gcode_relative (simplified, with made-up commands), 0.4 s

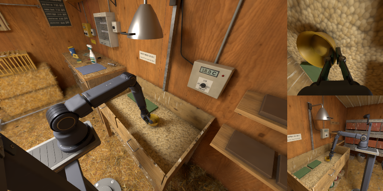R 599 46 60, 24 -4 -97, -96 16 -24, 6. Camera 167 -394 814, 53 61 -59, 76 -65 0

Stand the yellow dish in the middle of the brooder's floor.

G91 G1 X-0.4 Y4.0 Z10.9 A0.0 B0.0 C0.0 S0.0
